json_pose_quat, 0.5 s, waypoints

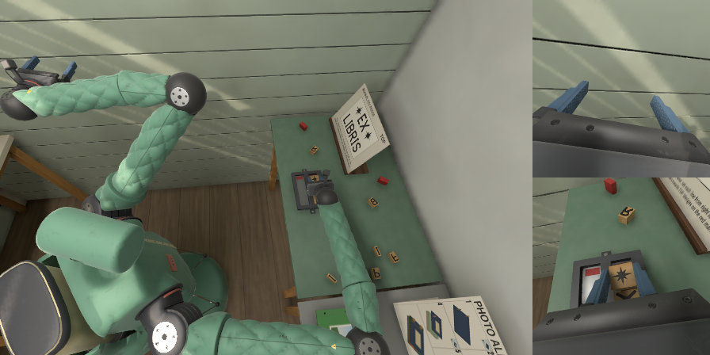R 853 -114 908, 48 60 -64, 82 -56 9, 41. L 240 669 1345, 67 74 -7, 73 -67 -10, 110. Base. Camera 298 -349 1947, 32 33 -89, 76 -65 4
{"right": {"position": [0.853, -0.114, 0.908], "rotation": [0.163, -0.790, -0.440, -0.393], "gripper": 0.041}, "left": {"position": [0.240, 0.669, 1.345], "rotation": [0.308, -0.684, -0.261, -0.608], "gripper": 0.110}, "base": [0.000, 0.000, 0.000]}

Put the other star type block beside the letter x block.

{"right": {"position": [0.855, -0.118, 0.898], "rotation": [0.199, -0.801, -0.425, -0.373], "gripper": 0.031}, "left": {"rotation": [0.308, -0.683, -0.261, -0.608]}}
